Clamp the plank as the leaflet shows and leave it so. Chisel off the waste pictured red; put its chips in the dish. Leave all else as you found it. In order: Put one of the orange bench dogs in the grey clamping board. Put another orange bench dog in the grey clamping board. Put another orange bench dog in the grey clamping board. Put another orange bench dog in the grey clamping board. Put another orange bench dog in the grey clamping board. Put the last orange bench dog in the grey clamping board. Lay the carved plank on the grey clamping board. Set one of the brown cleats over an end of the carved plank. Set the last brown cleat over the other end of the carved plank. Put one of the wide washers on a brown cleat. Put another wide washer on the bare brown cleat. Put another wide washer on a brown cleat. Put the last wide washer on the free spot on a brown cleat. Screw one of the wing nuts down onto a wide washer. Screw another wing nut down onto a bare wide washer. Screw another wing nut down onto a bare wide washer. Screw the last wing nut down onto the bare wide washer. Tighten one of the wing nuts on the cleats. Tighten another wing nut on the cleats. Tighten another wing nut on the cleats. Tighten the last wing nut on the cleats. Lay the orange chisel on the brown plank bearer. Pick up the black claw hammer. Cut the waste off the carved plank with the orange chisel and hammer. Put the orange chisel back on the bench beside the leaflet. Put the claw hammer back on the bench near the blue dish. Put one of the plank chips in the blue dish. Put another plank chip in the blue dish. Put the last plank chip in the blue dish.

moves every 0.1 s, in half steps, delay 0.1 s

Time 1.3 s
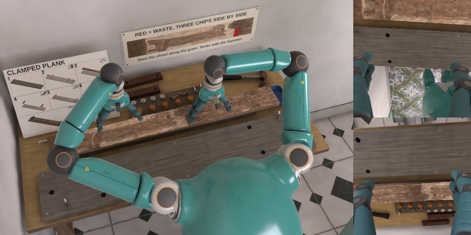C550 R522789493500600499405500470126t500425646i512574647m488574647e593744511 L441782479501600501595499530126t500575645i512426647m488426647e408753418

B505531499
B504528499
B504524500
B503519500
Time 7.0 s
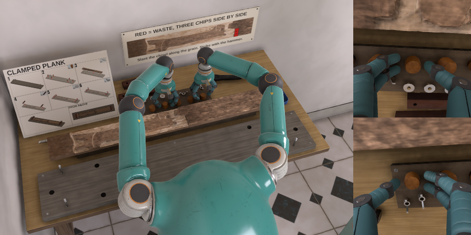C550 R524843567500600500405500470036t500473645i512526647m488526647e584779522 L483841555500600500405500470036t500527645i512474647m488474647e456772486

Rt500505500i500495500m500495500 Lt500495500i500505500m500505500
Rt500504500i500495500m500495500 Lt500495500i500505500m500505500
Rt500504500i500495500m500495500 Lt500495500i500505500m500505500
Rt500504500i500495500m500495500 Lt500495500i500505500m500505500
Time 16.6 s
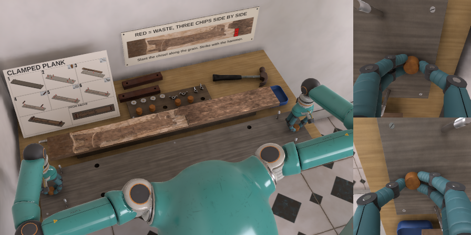C550 R622840521500600500405500470018t500481645i512517646m488516646e652770453 L377840445500600500405500470017t500518645i512485646m488483646e392780371

Rt500499500i500501500m500501500 Lt500501500i500499500m500499500
Rt500498500i500502500m500502500 Lt500502500i500498500m500498500
Rt500497500i500503500m500503500 Lt500503500i500497500m500497500
Rt500496500i500505500m500505500 Lt500504500i500495500m500496500
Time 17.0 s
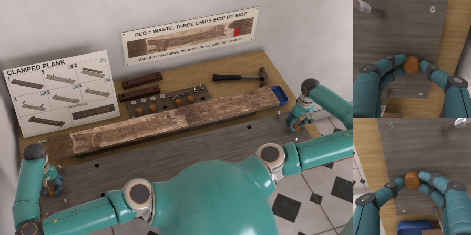C550 R622841521500600500405500470024t500478645i512519647m488518646e652770453 L377840445500600500405500470023t500522646i512482646m488481646e392780371

Rt500494500i500507500m500508500 Lt500506500i500492500m500493500
Rt500496500 Lt500504500
Ri500503500 Lm500496500
hold
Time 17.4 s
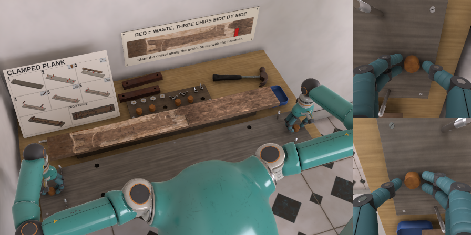C550 R622841521500600500405500470035t500473645i512526647m488525646e652770453 L377840445500600500405500470035t500527646i512475646m488474647e392780371

R500494500t500498500i500502500m500503500 L500494500t500502500i500497500m500498500
R500478500 L502474501m500498500
R500458500 L505452503t500502500
R494436501 L512428511
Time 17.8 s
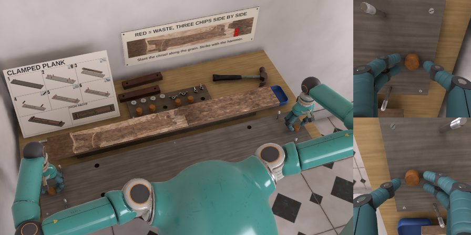C550 R622836521500600500405500470039t500472645i512527647m488528647e652770453 L377835445500600500405500470039t500528646i512472646m488473647e392779371

R483426503 L521418522e490494522
R461434512 L542436541e484486542
R437448518 L562462562e480478559
R421472524 L573486571e480474569
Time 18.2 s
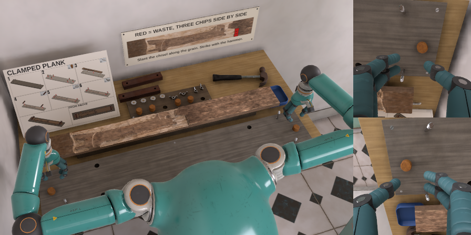C550 R614822523500600500405500470040t500471645i512528647m488528647e651769458 L386821453500600500405500470040t500529646i512472646m488472647e389776379

R413490525 L576496573
R411498524 L576500573
R411500524 L577502572
R413502525 L575502571
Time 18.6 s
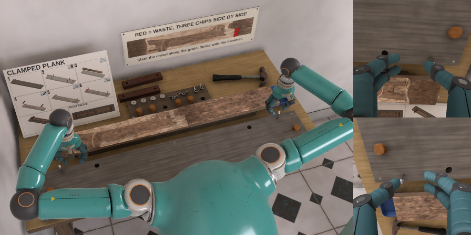C550 R595821528500600500405500470040t500471645i512528647m488528647e646769474 L402820469499600500405499470040t500529646i512472646m488472647e386769397

R410500526 L576500573
R410500526 L575500575
R412500527 L574502572e516470593
R410500526e445496567 L577500572e524470593
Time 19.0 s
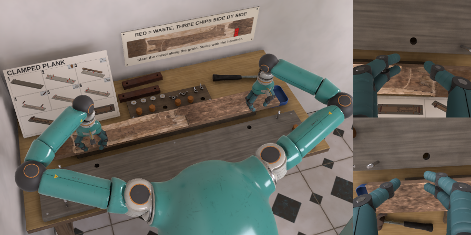C550 R575821533500600500405500470040t500471645i512528647m488528647e636769490 L419821485500600499405500470040t500529646i512472646m488472647e387763418

R411498524 L574498572e529474592
R411498524 L574500572e535480591
R411500524 L576502573e542482591
R413502525 L574502572
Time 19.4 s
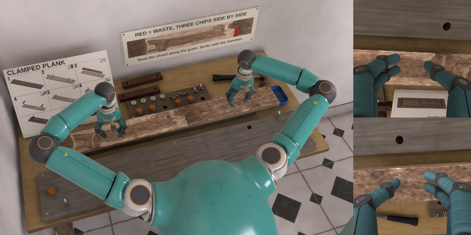C550 R556821539500600499405500470040t500471645i512528647m488528647e622768504 L436820501500600499405499470040t500529646i512472646m488472647e395758438

R413500525 L576500573
R413500525 L574500572
R413500525 L574500572
R415504529503500499500 L573500574
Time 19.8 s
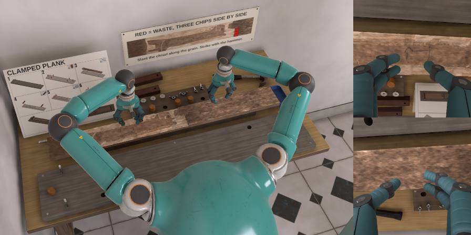C550 R537821544500600499405500470040t500471645i512528647m488528647e605769514 L452820517500600499405500470040t500529646i512472646m488472647e408757457

R416508535e416498528 L571504577
R420516543 L563510582
R429522548 L551516585
R441528552 L536522590
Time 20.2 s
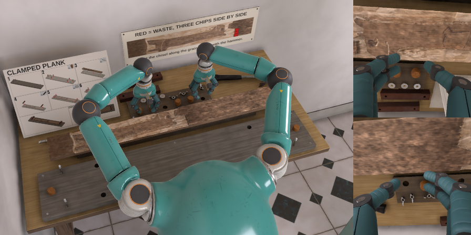C550 R519824553501600500405500470040t500471645i512528647m488528647e586770520 L466822534500600499405500470040t500529646i512472646m488472647e425761472

R449528550 L524526586
R464522539 L512524568
R476516528 L505516547
R488508514 L501506523
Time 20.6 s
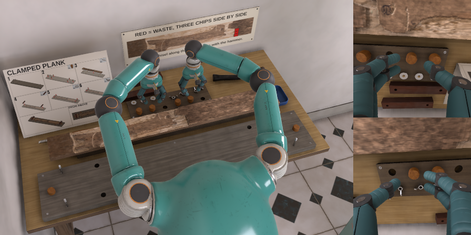C550 R511829562500600500405500470040t500471645i512528647m488528647e573774521 L470827549500600499405500470040t500529646i512472646m488472647e439768481

L500502507
hold
hold
hold
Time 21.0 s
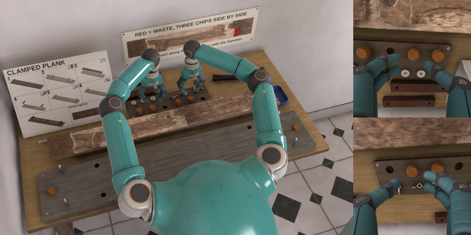C550 R510829562500600500405500470040t500471645i512528647m488528647e573775521 L470827550500600500405500470040t500529646i512472646m488472647e439768482

R502502501 L498502499
R502516501 L497516501
R500534500 L496534502
R499544502 L497546501
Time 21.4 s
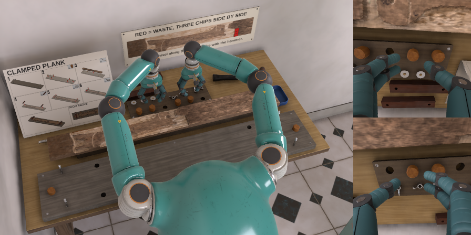C550 R510833562500600500405500470040t500471645i512528647m488528647e573777522 L469831550500600500405500470040t500529646i512472646m488472647e439770482

R501544503e501514503 L497546501
R500542500 L497542501
R500534500 L499534502
R500520500 L497522501500502500500
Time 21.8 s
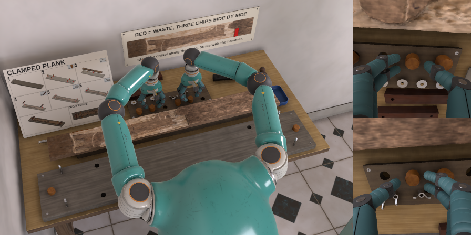C550 R510842562500600500405500470040t500471645i512528647m488528647e573780522 L469840551500600500405500470040t500529646i512472646m488472647e438774483

R500508500
hold
Rt500504500i500495500m500496500 Lt500496500i500504500m500504500
Rm500495500 Lt500495500m500505500
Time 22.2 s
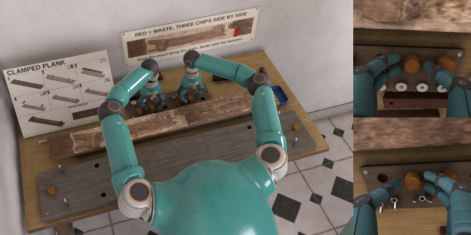C550 R510843562500600500405500470038t500472645i512527647m488528646e574781522 L468841551500600500404500471038t500528646i512472646m488473647e438775483

Rt500504500i500495500 Lt500495500i500504500m500505500
Rt500504500i500495500m500495500 Lt500495500i500504500m500505500
Rt500504500i500495500m500495500 Lt500495500i500504500m500505500
Rt500504500i500495500m500495500 Lt500495500i500504500m500505500
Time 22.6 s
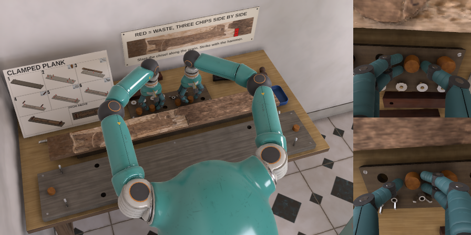C550 R510843562500600500405500470027t500477645i512521647m488521646e574781522 L468841551500600500404500471026t500522646i512478646m488479647e438775483

Rt500504500i500494500m500495500 Lt500495500i500504500m500505500
Rt500504500i500494500m500495500 Lt500497500i500504500m500505500
Rt500499500i500500499m500495500 Lt500500499i500504501m500500499
Rt500501500i500497499m500499500 Lt500493497i500503499m500505498
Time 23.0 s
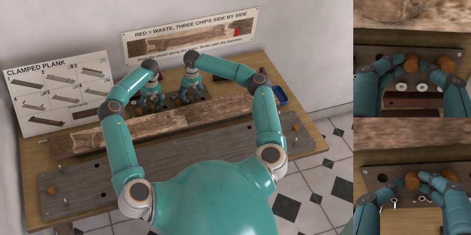C550 R510843562500600500405500470022t500479646i512518647m488517647e573781522 L468841551500600500404500470022t500520646i512481647m488482647e438775483

Rt500513495i500489496m500492497 Lt500481492i500511496m500513495
Rt500523490i500483493m500486494 Lt500472487i500519492m500521492
R500498500t500523490i500483493m500485493 L501498498t500479491i500516494m500517494
R500484500i500482493m500485494 L503482499
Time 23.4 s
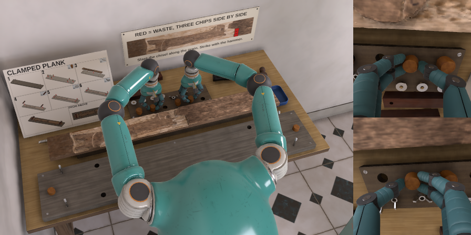C550 R510843562500600500405500470018t500481645i512517647m488516646e573781522 L468841551500600500404500470018t500517645i512481647m488482646e437775483

R500470500 L506464499i500517493m500517493
R500462500 L506454499t500479490m500518493
R500458500 L504448498
R500444500 L499428497
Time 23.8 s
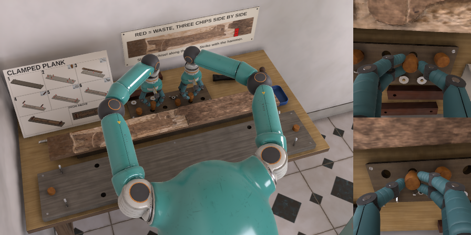C550 R510835563500600500405500470018t500481645i512517647m488516646e573777522 L469831550500600500404500471018t500517645i512481646m488482646e438770482

R504432498 L491416492e503452488
R516422491 L471428468
R533426484e530460491 L448452441
R555452472e563468489 L432476425
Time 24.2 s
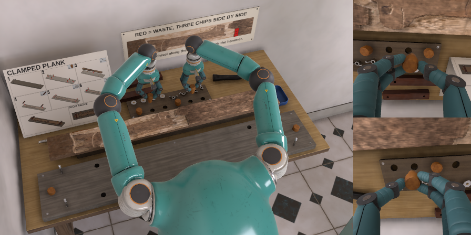C550 R514820561500600500405500470018t500481645i512517647m488516646e576770520 L463817543500600500404500471018t500517645i512481646m488482646e431760476

R572480465 L430492421t500476489i500520492m500520492
R584496462t500522490i500481492m500484493 L429500420t500473486i500522490m500523490
R585500461t500525488i500479491m500482492 L429500420i500523490
R583502460t500527486i500477490m500480491 L429500420
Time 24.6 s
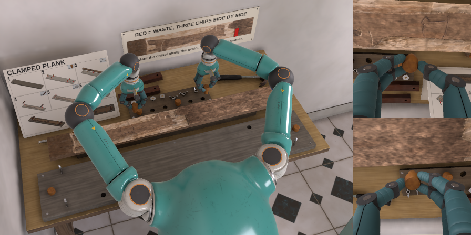C550 R531817553500600501405500470018t500481645i512517646m488516646e596768517 L448816526500600501404500471017t500517645i512482646m488483646e411757460

R583500460t500528485i500476489m500479490 L430500418m500523490
R583500460497500501500 L429500420
R582500461t500523490i500479492m500483493e578492456 L429498420
R584502462t500519492i500482493m500485494 L427498419
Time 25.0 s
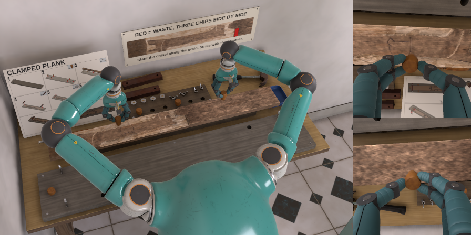C550 R549817544500600500405500470017t500482644i512517647m488516646e615767509 L432816509500600501404500471017t500517645i512482646m488483646e397758442

R583502460 L430500418
R581512456 L430504418
R572522455 L436510420
R552538456 L455532424
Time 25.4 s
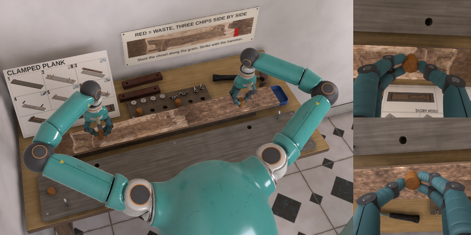C550 R566820535500600500405500470018t500481645i512517647m488516646e630768496 L417817491500600501404500471017t500517645i512482646m488483646e388762421

R533550459 L478552432
R519548469 L496554449
R510534478 L504542469
R505518489 L505524486
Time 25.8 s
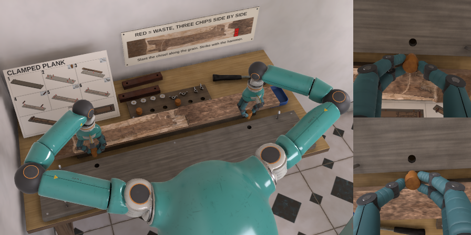C550 R571829528500600500405500470018t500481645i512517647m488516646e636770490 L415827480500600500404500471017t500517645i512482646m488483646e386767410

hold
hold
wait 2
R498500499 L500500500
R499504497 L501504498
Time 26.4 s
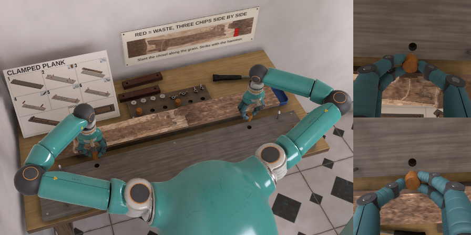C550 R571829527500600500405500470018t500481645i512517647m488516646e636770490 L415828479500600500404500470017t500517645i512482646m488483646e386767410

R502506494 L502506494
R503508492 L501508491
R503506492 L500508493
R503506492 L502508494
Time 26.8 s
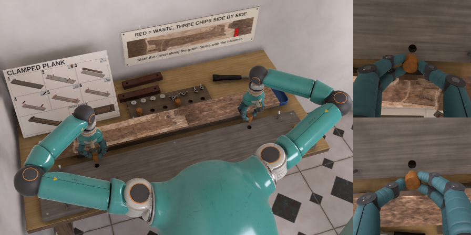C550 R572831526500600500405500470018t500481645i512517647m488516646e637770489 L415830478500600500404500471017t500517645i512482646m488483646e386767409

R501508491 L502508494
R501508491 L501508491
R501506491 L501508491
R502506494 L502508494
